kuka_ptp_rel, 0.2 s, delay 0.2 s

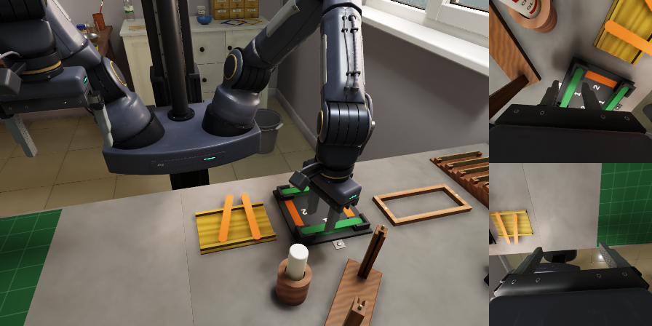R joints -3 10 14 98 -22 79 23, 401 -194 265, 0 0 -100, 0 -100 0, 110. L joints 12 36 13 93 -34 56 -54, 503 249 77, 0 0 -100, -96 -29 0, 44. Torso joints 482. Base. Camera 874 -10 547, -77 19 -61, 24 97 1

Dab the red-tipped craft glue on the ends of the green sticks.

L: PTP_REL {A1 -4.84, A2 1.68, A3 -2.46, A4 -6.03, A5 2.72, A6 4.27, A7 13.81}
